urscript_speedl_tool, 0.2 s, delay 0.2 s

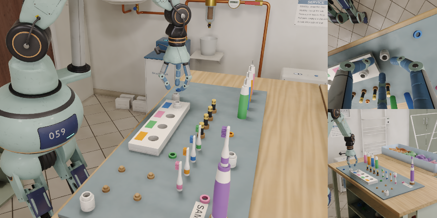R 44 403 1045, 0 100 0, 94 0 33, 42, tips 0 -29 147, 26 15 147, -25 14 147. Base. Camera 486, 0 43 90, 100 0 0

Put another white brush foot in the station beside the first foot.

speedl(in_tool([0.004, 0.004, 0.002, 0.02, 0.01, 0.02]), a=5)
rq_move(180)
set_thumb([0.000, 0.000, 0.000])
set_index([0.000, 0.000, 0.000])
set_middle([0.000, 0.000, 0.000])
set_base([0.000, 0.000, 0.00])
